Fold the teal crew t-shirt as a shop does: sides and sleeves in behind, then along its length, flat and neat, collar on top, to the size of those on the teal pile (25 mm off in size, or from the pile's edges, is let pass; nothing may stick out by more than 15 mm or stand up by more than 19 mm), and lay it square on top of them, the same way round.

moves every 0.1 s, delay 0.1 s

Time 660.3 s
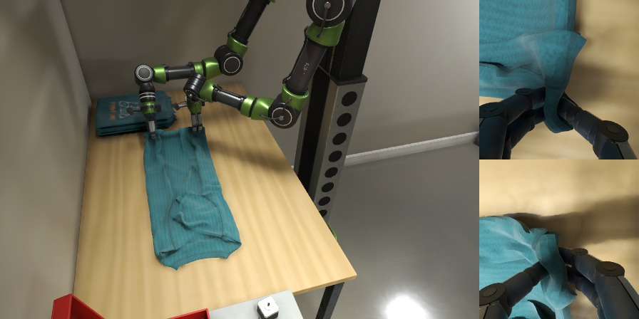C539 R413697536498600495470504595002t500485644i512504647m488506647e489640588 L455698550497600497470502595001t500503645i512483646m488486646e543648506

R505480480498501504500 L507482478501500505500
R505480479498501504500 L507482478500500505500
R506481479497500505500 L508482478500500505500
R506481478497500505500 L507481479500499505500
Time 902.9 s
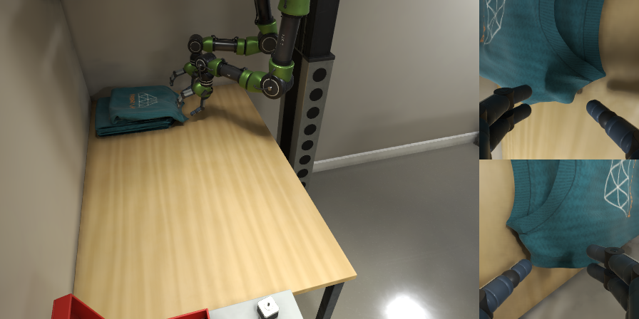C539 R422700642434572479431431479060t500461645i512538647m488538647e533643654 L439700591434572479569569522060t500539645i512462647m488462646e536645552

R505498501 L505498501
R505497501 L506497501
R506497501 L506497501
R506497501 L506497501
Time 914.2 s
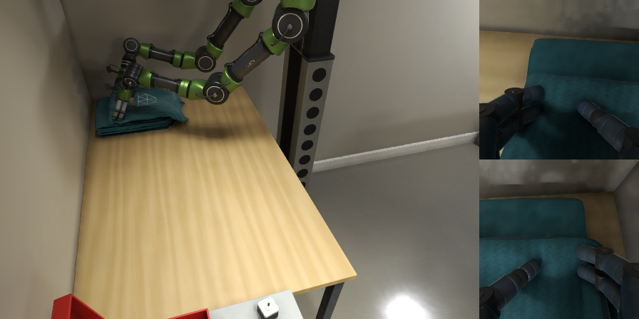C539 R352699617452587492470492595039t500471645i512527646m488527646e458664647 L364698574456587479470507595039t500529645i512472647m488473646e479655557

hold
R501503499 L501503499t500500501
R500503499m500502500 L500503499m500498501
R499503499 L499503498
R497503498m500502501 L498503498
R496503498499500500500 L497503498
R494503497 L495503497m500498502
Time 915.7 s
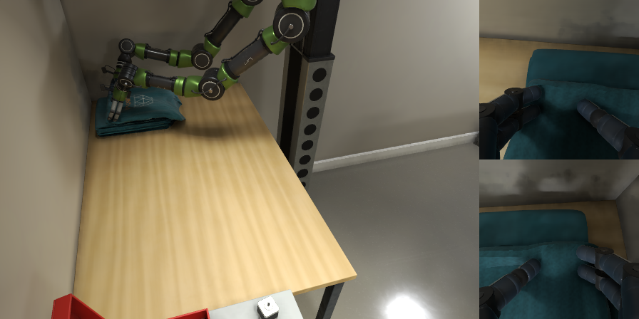C539 R346699615452587492471492595039t500471645i512527646m488527646e452660646 L359698572456587479469507595039t500529645i512472647m488472647e474649556

R492505498 L493505496
R494505498 L494505497
R495506498499500500500 L496505497
Rm500503502
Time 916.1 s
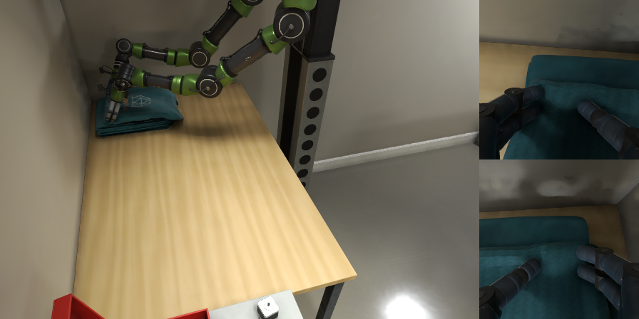C539 R344699614452587491470493595039t500471646i512527646m488527646e450658646 L357698572456587479469507595039t500529645i512472647m488472647e472648556

L498505498m500500501
Rt500500499
hold
hold
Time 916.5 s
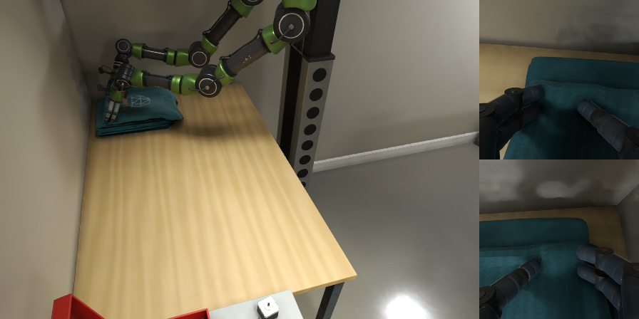C539 R344699614452587492471493595039t500471646i512527646m488527646e450658646 L356698572456587479469507595039t500529645i512472647m488472647e472647556

Rm500503502 Lt500500501
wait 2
Rm500504502
hold
R498506499
R497506499m500504503 L498505498
R496506499 L497505498
R495506499 L496505497t500500499
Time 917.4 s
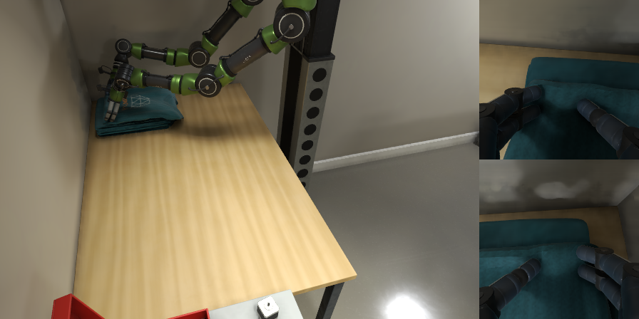C539 R343699614452587492471493595039t500471645i512527646m488528647e450658646 L356698572456587479469507595039t500529646i512472647m488472647e472647556

R493506498 L495506497
R492507497 L493506496
R490507497m500504502 L492506496
R490507497 L491506496m500499501
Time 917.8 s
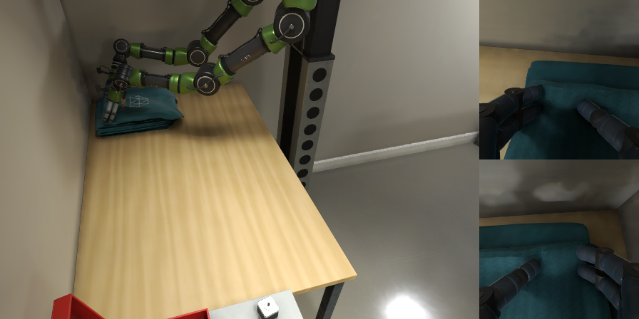C539 R341699613452587492471493595039t500471645i512527646m488528647e448656645 L354699571456587479469507595039t500529645i512472647m488473646e469644556

R489507497 L491506496500501501500
R489507496 L491506496
R489507496 L492506496
R490507496 L491506495m500498501
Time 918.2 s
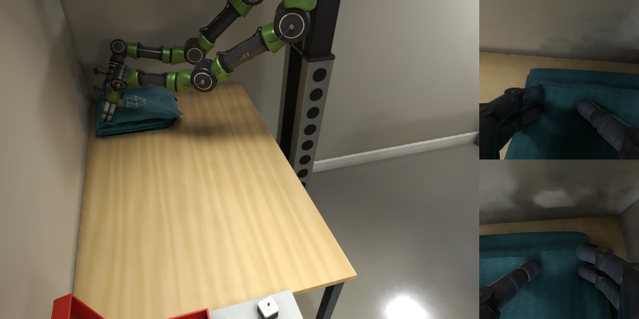C539 R338699612452587492471493595040t500471645i512527646m488528647e445654645 L352699570456587479470508595039t500529645i512472647m488473646e467642556

R490508497 L492507496
R491508497498498500500 L492506496501501500500
R492508497 L494507497t500500501m500498502
R493508498m500503501 L494506497m500498502
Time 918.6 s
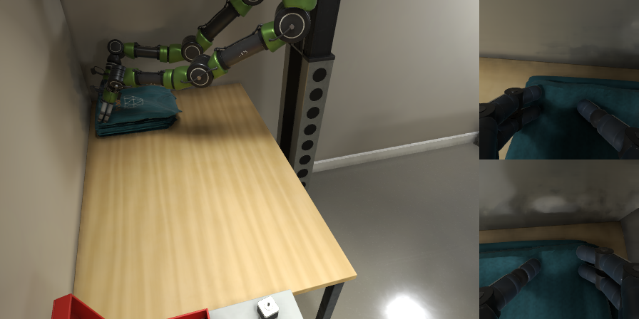C539 R335699611452587491470493595040t500471645i512527646m488529647e442650644 L349699569456587479470508595039t500529645i512472647m488473646e463636556

R494508498m500502501 L496507497
hold
L498507498m500497503
hold
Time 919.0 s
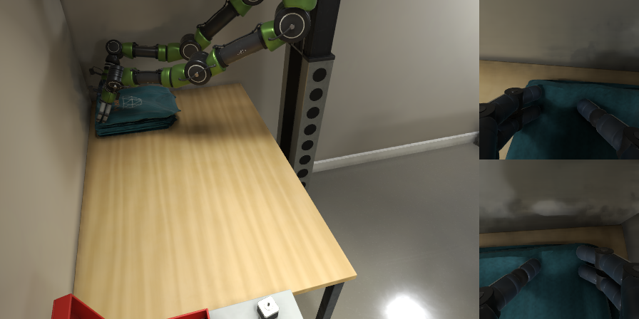C539 R334699611452587491470493595040t500471645i512527646m488528646e441649644 L348699569456587479470508595039t500529646i512472647m488473646e462634555

hold
Rm500502503 Lt500501500
hold
R498507499 L500507498
R498506499 L500506498
R499504499 L500504498
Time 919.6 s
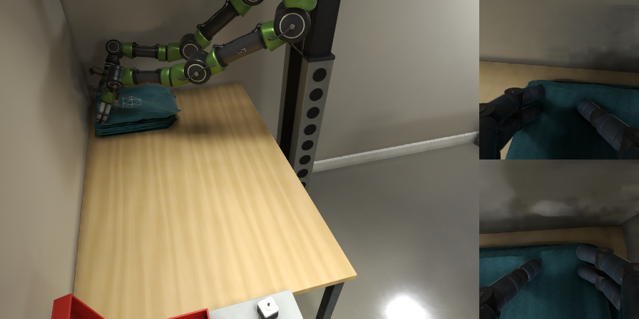C539 R334699611452587491470493595039t500471645i512527646m488528646e441649644 L348698569456587479470508595039t500529646i512472647m488473647e462633556

R500500499 L501500498t500500499
R501495500 L502495499
R504489501 L505489499502501501500m500496501
R508483502499500500500 L509484501
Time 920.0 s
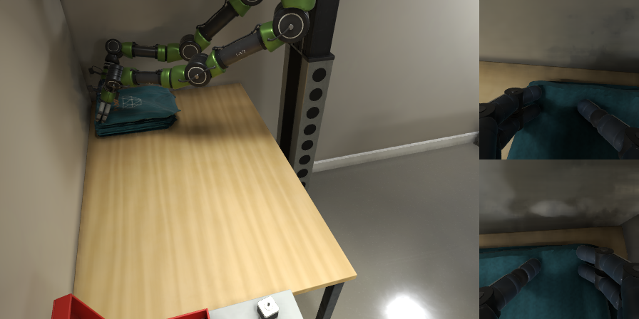C539 R334698611452587490469494595040t500471645i512527646m488529648e441650644 L348697569456587480470507595040t500529645i512472647m488471648e464637555

R513479503 L514481503501500501500
R517480504m500500499 L518481504t500500501m500501499
R519486505m500498498 L520486505m500503499
R520493506 L520493505m500503499
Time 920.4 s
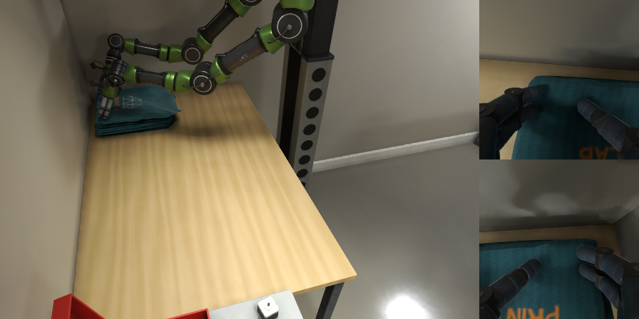C539 R339691612452587490470494595040t500471645i512527646m488529648e445654645 L353691570455587481470506595040t500529646i512472647m488470648e470645555

R520498506 L520498506m500502499
R520500506 L520500505
R520500505 L519500504
R518499504 L517499504
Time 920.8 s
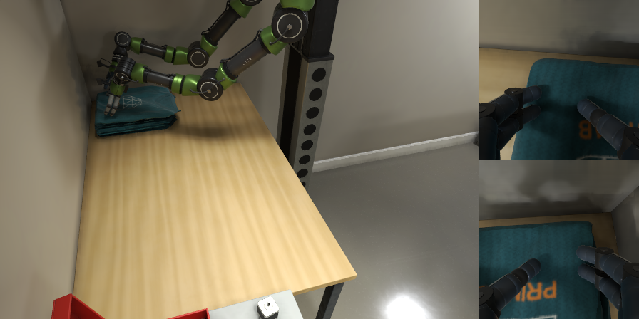C539 R345691615452587490470494595039t500471645i512527646m488528647e451659647 L359691572455587481470506595039t500529646i512472647m488473647e476652556

R514499503 L513499503
R509499502 L509500502
hold
hold
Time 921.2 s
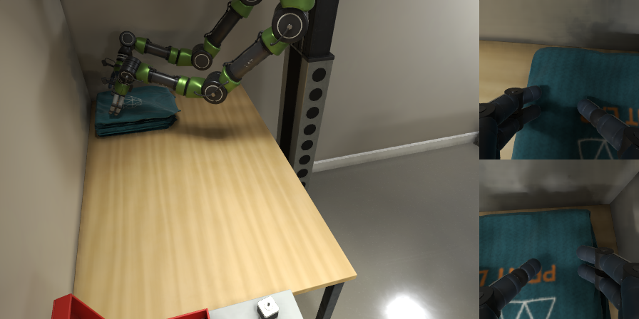C539 R349691616452587490470494595039t500471645i512527646m488528647e454661647 L363691573455587481470506595039t500529646i512472647m488473647e478654556

hold
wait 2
R502500499 L502500500
R503501499 L502501500
R504503500 L503503501
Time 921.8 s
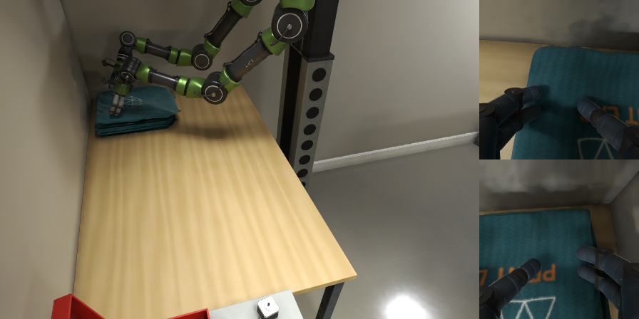C539 R349691616452587490470494595039t500471645i512527646m488528647e454662647 L363691573455587481470506595039t500529646i512472647m488473647e478654556

R505505500 L504505501
R505507500501500500500 L504507501
R505509500 L503508501499500500500
R504509499 L503508501
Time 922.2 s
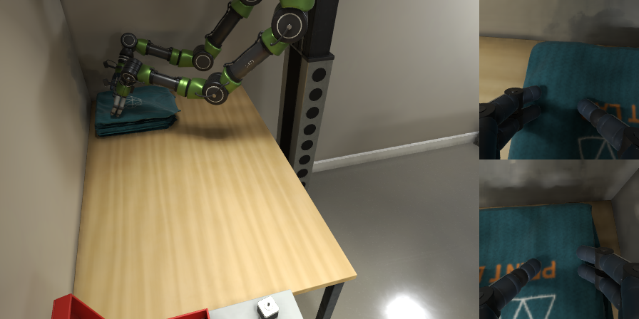C539 R350693616452587490470494595039t500471645i512527646m488528647e455662647 L364693574455587481470506595039t500529646i512472647m488473647e479655556

R502509499 L502508500
R501508499 L502508499
R501507500 L502507499
R502506500 L502506499
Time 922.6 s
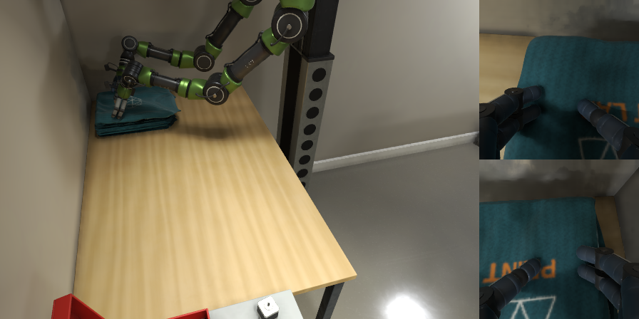C539 R350697616452587491470494595039t500471645i512527646m488528647e456663647 L364697574455587480471507595039t500529646i512472647m488473647e480655557

Lm500499500
R501502499 L501502500
R501501499 Lt500500499
hold
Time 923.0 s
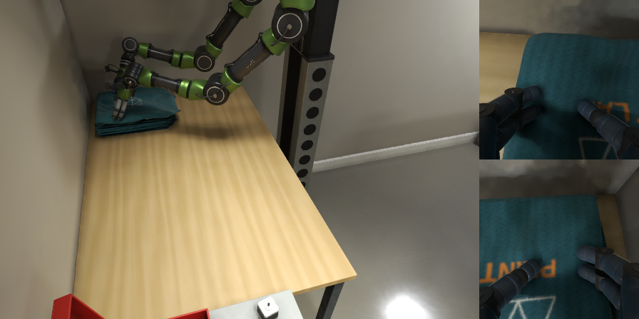C539 R351698616452587491470493595040t500471645i512527646m488528647e457663647 L364697574455587480470507595039t500529646i512472647m488472646e480655557

hold
Rm500499500
hold
L501501499t500500501
R500500499 L500501498
R498500499 L499501498
R497500498 L497501498m500499501
R495500498500501501500m500498499 L496501498500499499500t500501500
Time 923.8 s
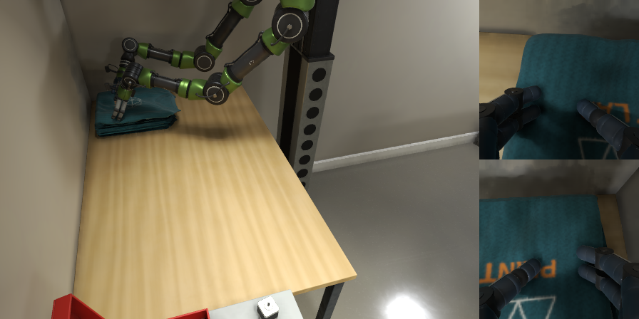C539 R350698616452587491470493595040t500471645i512527646m488528647e456663647 L363698574455587480470507595039t500528646i512472647m488472646e479655557

R494500498m500498500 L495501497
R493500498 L494501497
R494499498 L494501497
R494499498 L494500497
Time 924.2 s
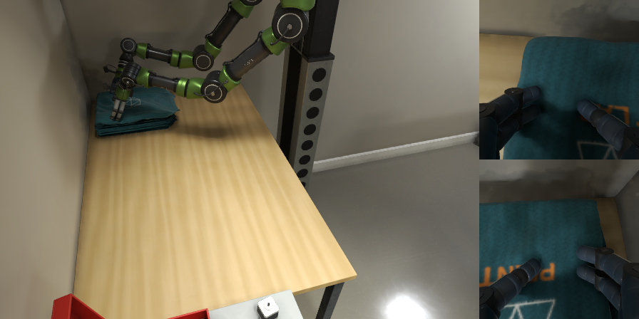C539 R348698616452587491470493595039t500471645i512527646m488526646e455662647 L362698573456587479470507595040t500529646i512472647m488472647e477653557

R495500498m500501500 L495501497
R496500498 Lm500501500
Rm500502501 L498501498
Rm500502501
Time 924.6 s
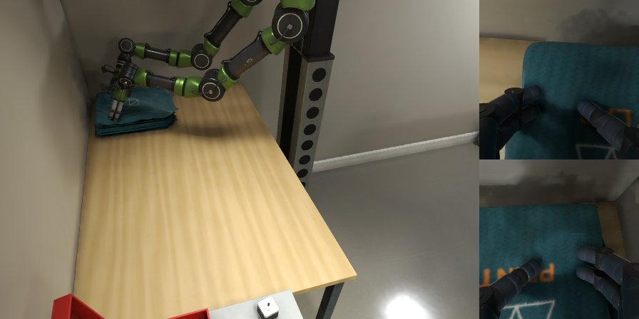C539 R346698615452587491471493595038t500471645i512527646m488526646e453661646 L360698573456588479470507595040t500529646i512472647m488472647e476651556

Rm500503501
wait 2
Rm500503501
hold
Lt500499500
R500499500m500503501 L500499500
R500497500 L500497500
R500492500 L501493500
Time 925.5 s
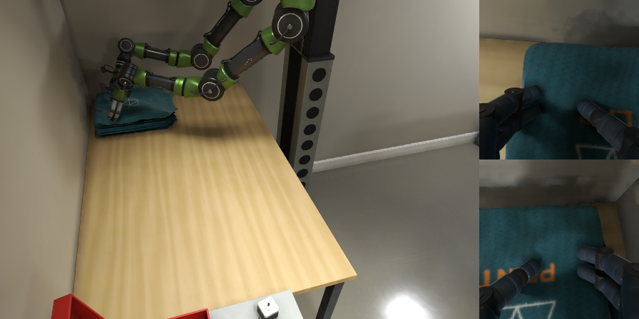C539 R346698615452587491471493595039t500471645i512527646m488527647e453661646 L359698573456588479469508595039t500529646i512472647m488472647e475651556

R501487500 L501487500501501501500
R502481500 L502481500
R503476500501499500500m500499500 L503477499
R504474500 L504475499
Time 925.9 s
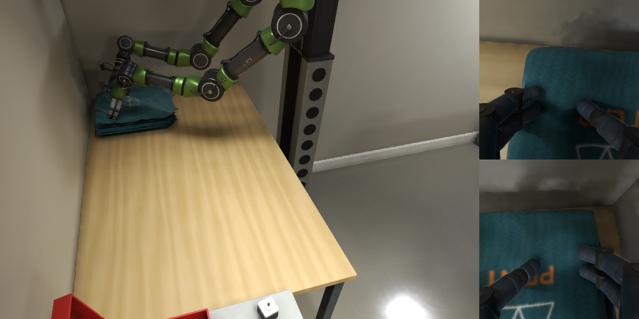C539 R346695615452587491470493595040t500471645i512527646m488530647e453660646 L359694573456587480470507595039t500528646i512472647m488472647e475651556

R503474500m500498499 L503474500
R503475500 L503475500
R503477500 L502477500
R502481500 L502481500
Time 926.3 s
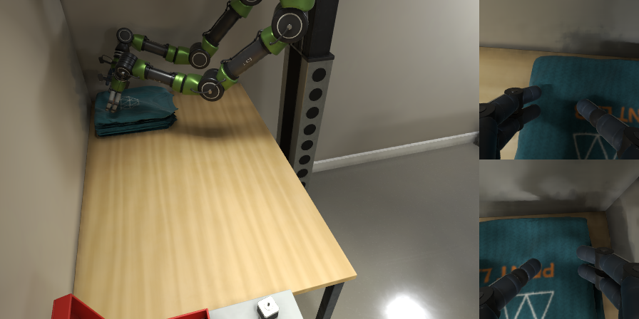C539 R347686615452587492470492595039t500471645i512527646m488528647e451659646 L360686573455587480470506595039t500528646i512472647m488473647e475651556

R502487499 L502487499
R502491499 L502492499
L502496499
hold
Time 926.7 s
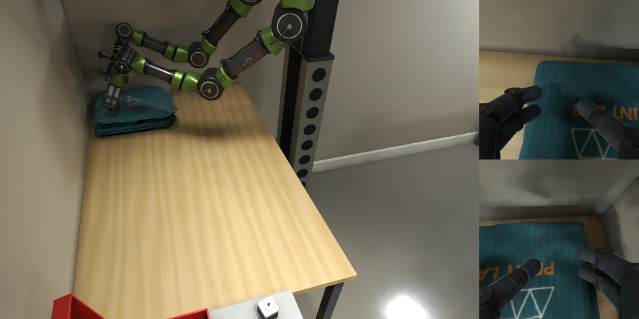C539 R347681615452587492470492595039t500471645i512527646m488527646e450658646 L360681573455587480470506595039t500528646i512472647m488473647e474650556

hold
hold
R501498499 L502498500
R501493499e498493500 L502493500e498493500
R501486499e498486500 L501486499e498486500
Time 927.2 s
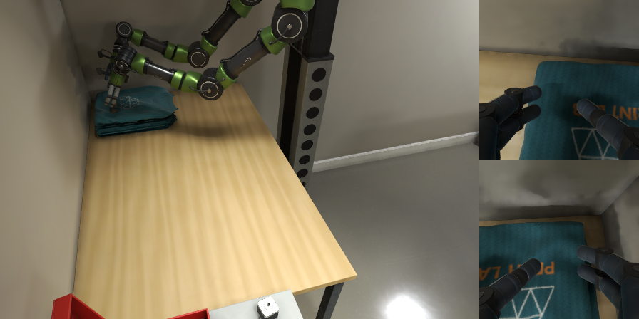C539 R347680615452587492470492595039t500471645i512527646m488527646e450658646 L360680573456587480470507595039t500528646i512472647m488473647e474650556

R502477500e498478500 L501477499e498478500
R502471500e497474500 L502471499e497473500
R502468500e497472500 L502468499e497472500
R501470499e497472500 L502470500e498472500
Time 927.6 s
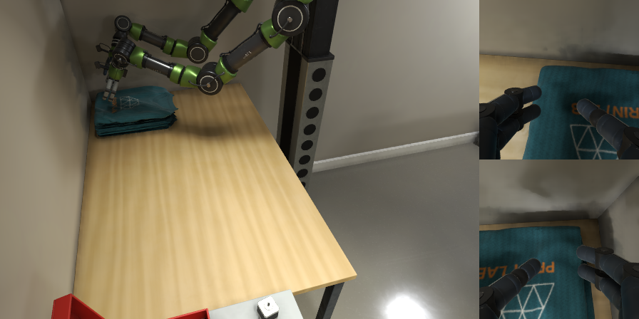C539 R347671615452587492470492595039t500471645i512527646m488527646e450650646 L360671573455587480470507595039t500528646i512472647m488473647e474642556

R501473499e498473500 L501473499e498472500
R501473499e498473500 L501473499e498472500
R501473499e498473500 L501474499e498473500
R501473499e498473500 L502474500e498473500
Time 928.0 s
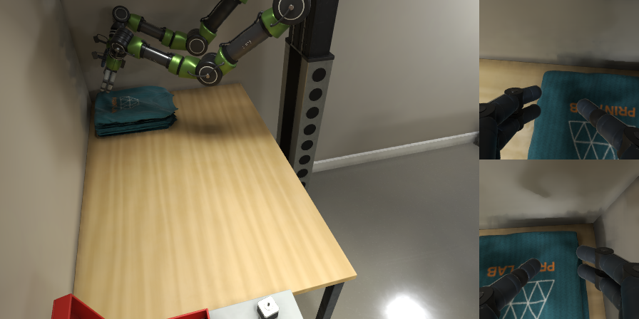C539 R347661615452587492470492595039t500471645i512527646m488527646e449641646 L360661573456587480470507595039t500528646i512472647m488473647e474633556

R502474499e499473500 L502475500e499473500
R502473500e499473500 L502473500e499472500
R502473500e498473500 L502473499e498472500
R501474500e498473500 L502474499e498473499
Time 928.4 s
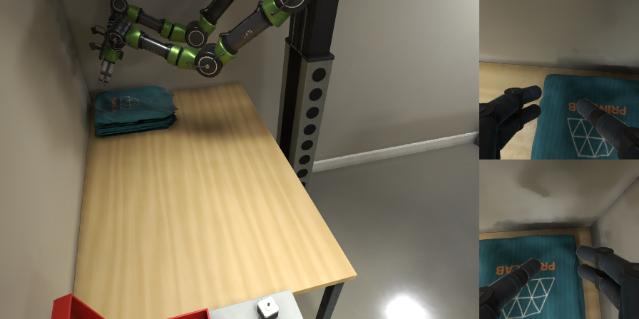C539 R347652615452587492470492595039t500471645i512527646m488528646e449632646 L360652573456587480470507595039t500528646i512472647m488473647e474624557

R501477499e499474500 L501477499e499474499
R501482499e500476500 L501482499e500475499
R502489499e500484500 Le499483499
L502495499
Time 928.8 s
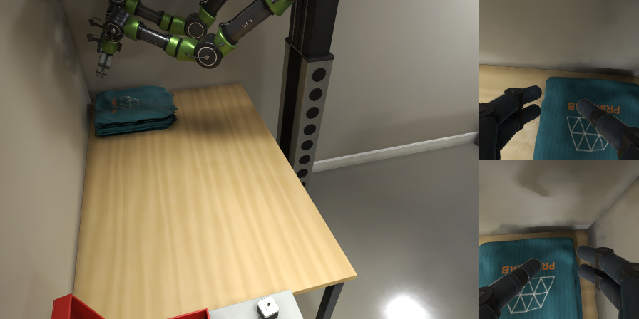C539 R347646615452587492470492595039t500471645i512527646m488527646e450625646 L360646573456587480470507595039t500528646i512472647m488473647e474617557

hold
hold
hold
R504499500 L504499500
R509500501 L509500502
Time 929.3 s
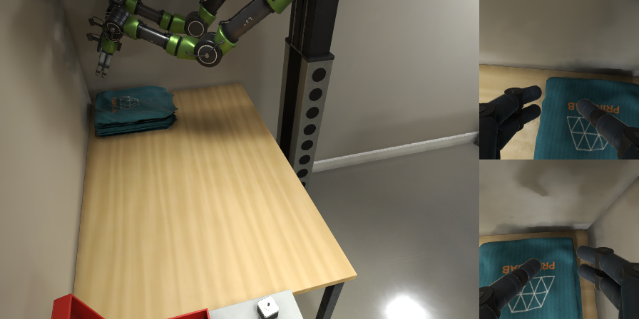C539 R347645615452587492470492595039t500471645i512527646m488528646e450624646 L360646573456587480470507595039t500528646i512472647m488473647e475616556

R516503504 L516503504
R522504506 L523505506
R528506508499501500500 L529507508
R533508508 L533508509
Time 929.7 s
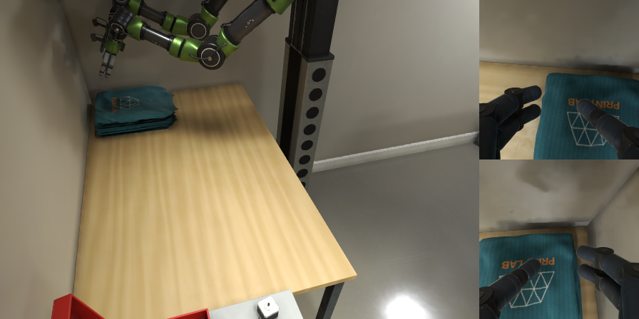C539 R351647617452587492470492595039t500471645i512527646m488528646e454627647 L364647574456587480470506595039t500528646i512472647m488473647e478619557

R535509509 L534508509
R535509509 L534508510
R532508509 L532508509
R528507508 L528508508
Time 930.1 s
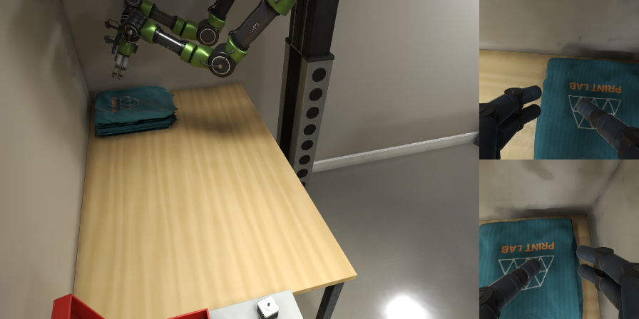C539 R362650620452587491470493595039t500471645i512527646m488528646e464634649 L376650578455587480470506595039t500528646i512472647m488473647e487627558

R521505505 L521505505
R515503503 L515503504
hold
L504501500
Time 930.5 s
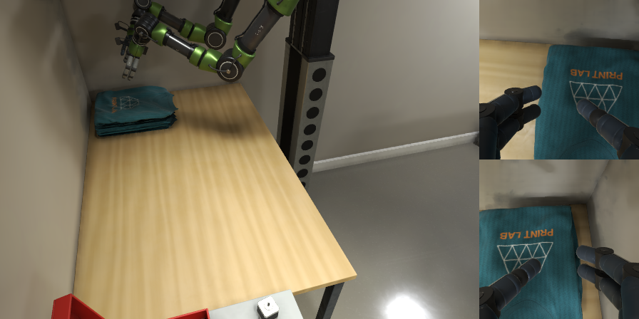C539 R371652623452587491470493595039t500471645i512527646m488528646e472638650 L384652581455587480470506595039t500528646i512472647m488473647e494632558

hold
hold
hold
R502499500
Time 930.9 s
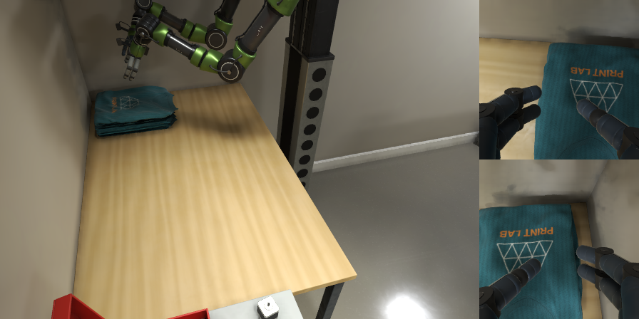C539 R371652623452587491470493595039t500471645i512527646m488528646e472638650 L384653581456587480470507595039t500528646i512472647m488473647e495632558

R502503500e499504500 L502503499e499503500
R502511499e499511500 L501511499e499511500
R501520499e499519500 L501520499e499519500
R501528499e500524500 L501528499e500524500
R501530499e501526500 L501530500e500526500
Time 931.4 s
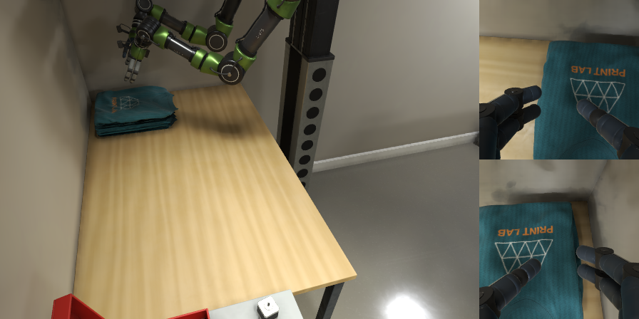C539 R371656623452587491470493595039t500471645i512527646m488528646e472641650 L384656580456587480470507595039t500528646i512472647m488473647e495635558

R501529500e500526500 L501529500e500526500
R502525500e499525500 L502525500e499525500
R502523500e498524500 L502523499e499524500
R502522499e498524500 L502522499e499524500
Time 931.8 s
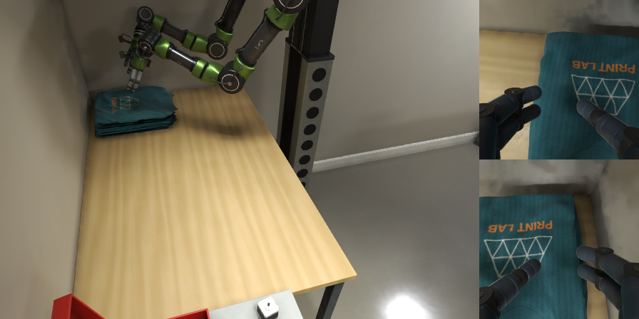C539 R371667623452587491470493595039t500471645i512527646m488528646e472650650 L384667581456587480470507595039t500528646i512472647m488473647e495644558

R501521499e497524500 L501521499e498524500
R501515499e496521500 L501515499e497521501
hold
hold
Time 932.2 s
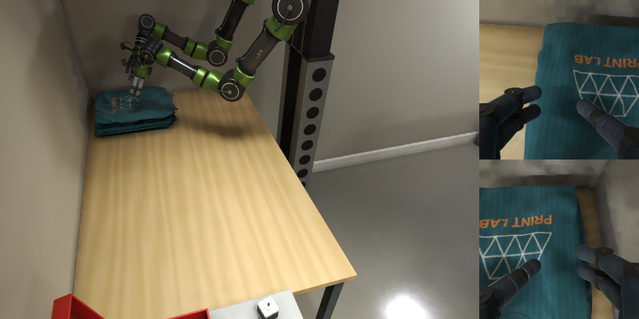C539 R371674623452587491470493595039t500471645i512527646m488528646e472659650 L384675580456587480470507595039t500528646i512472647m488473647e495653558

hold
hold
hold
hold
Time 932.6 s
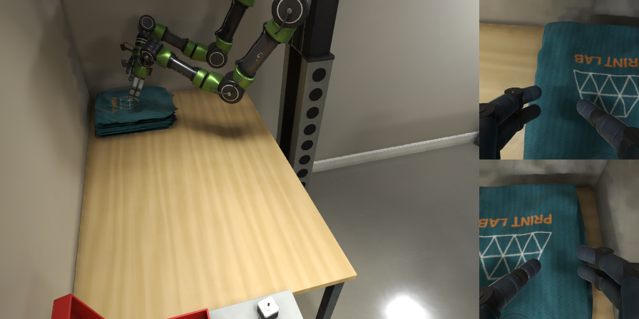C539 R371675623452587491470493595039t500471645i512527646m488528646e472660650 L384675580456587480470507595039t500528646i512472647m488473647e495654558

R509502502500500499500t500496500i500505500m500504500 L510502501500499499500t500499500i500501500m500501500
R518504505501500498500 L519504502501499498500t500492498i500506499m500507499
R524506507501500497500i500504500 L526506503501500497500t500497500i500503500m500504500
R525507507501500496500 L526507503501500497500t500491498i500507499m500507499
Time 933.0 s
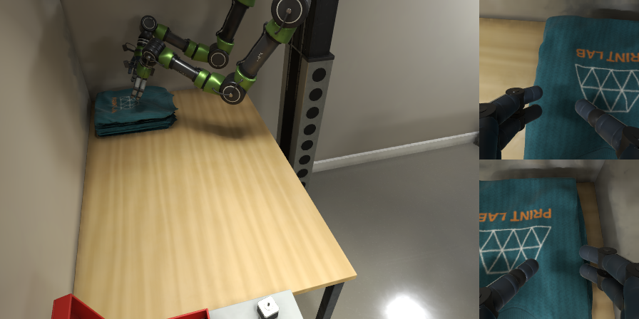C539 R374676624453588492470493595046t500468645i512531646m488531646e473661651 L388676581457588480470507595032t500525645i512475646m488476646e496655558

R523508506501500496500 L524509502501500497500t500483494i500514496m500513496
R520510505501500496500 L521511502502500496500t500501500i500500501m500499500
R518512505502500496500 L519512502502500496500t500507502i500496501
R516512504 L517512502502499496500
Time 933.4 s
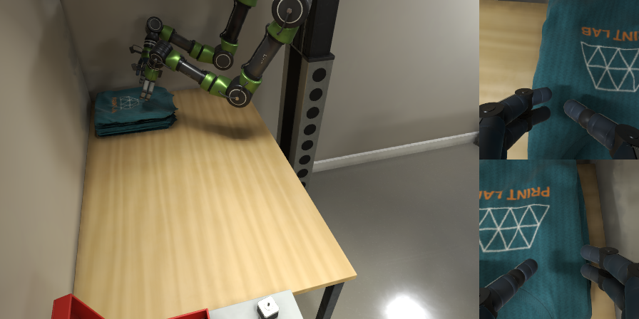C539 R383680626458590493470494595047t500467645i512532646m488531646e480663651 L397680582461590482470506595022t500520644i512480646m488480646e503659557

R514513504502500497500 L515513501501499496500
R512513503501500496500 L513513501501500497500
R509514502501501496500 L509514500501500497500
R506515501501501496500 L506515500502500497500
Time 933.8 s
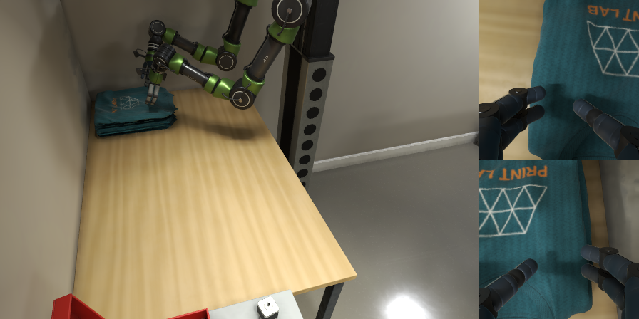C539 R387685628462592494470493595047t500467645i512532646m488531646e483664652 L401685583465592483470506595030t500524645i512477646m488477646e506660556

R504518500 L503518499
R502520499 L502521499
R502523499 L502524499
R501524500 L502525500500500500500
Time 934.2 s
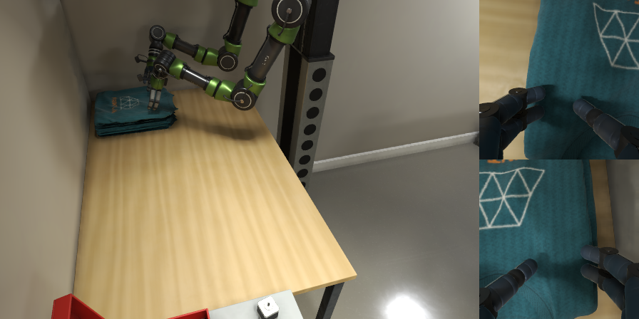C539 R388692628464593495470493595047t500467645i512532646m488531646e485665652 L402692583467593484470505595030t500524645i512477646m488477646e507661556

R501522500 L502521500
R501517500 L501517500
hold
R501502499 L501503499
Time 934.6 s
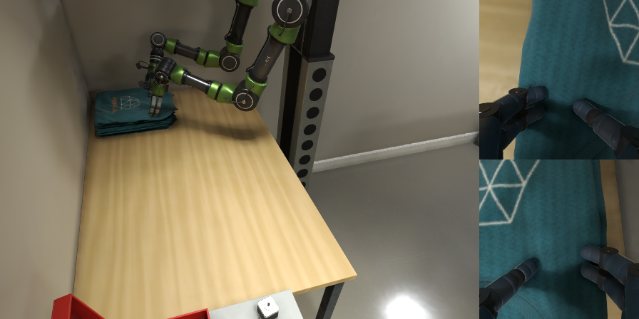C539 R388698628464593495470493595047t500467645i512532646m488531646e487665652 L402698583467593484470505595029t500523645i512477646m488477646e509661556

R501491499 L502491499t500501501
R501479499 L501480499
R501470500 L501471500t500501501
R500468500 L499469500
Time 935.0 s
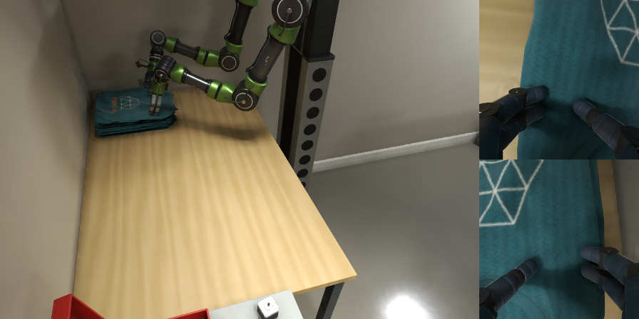C539 R388693628464593495470493595047t500467645i512532646m488532646e485665652 L402693583467593484470505595031t500525646i512477646m488477646e508661556

R492477497 L491477498
R482487493 L481487496
R474496491 L474496494
R473500491 L472500494
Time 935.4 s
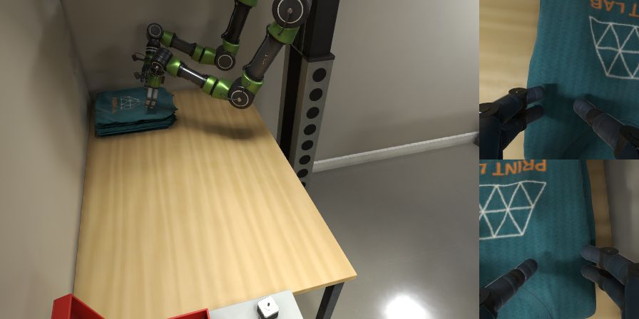C539 R384687627464593495470493595047t500467645i512532646m488532646e481664651 L398687582467593484470505595031t500525646i512477646m488477646e504659556

R482505494 L481505495
R493511497 L492511497
R500519499 L500519499
R502524499 L502524500
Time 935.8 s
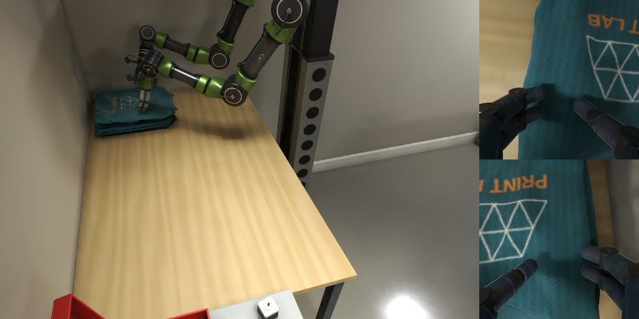C539 R377691625464593495470493595047t500467645i512532646m488532646e475662650 L391691581467593484470506595031t500525646i512477646m488477646e498656556

R502524499 L502525500
R501520499 L501520499
R500512499 L501512499
R501504500 L501505499t500499499
